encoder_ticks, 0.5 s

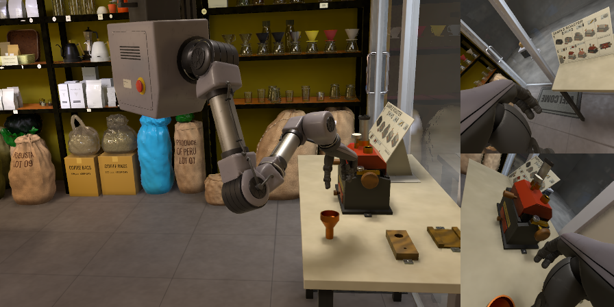R joints -14 28 133 18 -78 17, 397 -337 183, 0 0 -100, 100 3 0, 76, tips 15 1 124, 25 92 125, 5 92 125, -11 40 66, -27 38 59. L joints 30 50 125 52 -105 27, 490 410 432, 0 -1 -100, -100 0 0, 55, tips 15 -12 124, 24 -82 125, 5 -82 125, -11 -40 66, -27 -38 59. Torso joints 548. Base. Camera -661 -1195 662, 58 77 -27, 79 -61 -5
1889,2362,3556,2257,1157,2244,76,15,1,124,25,92,125,5,92,125,-11,40,66,-27,38,59,2384,2615,3468,2639,854,2356,55,15,-12,124,24,-82,125,5,-82,125,-11,-40,66,-27,-38,59,548,0,0,2048

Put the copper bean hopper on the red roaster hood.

1799,2304,3513,2190,1272,2218,75,15,2,124,25,93,125,5,93,125,-11,40,66,-27,38,59,2385,2613,3468,2637,853,2356,55,15,-12,124,24,-82,125,5,-82,125,-11,-40,66,-27,-38,59,548,0,0,2048
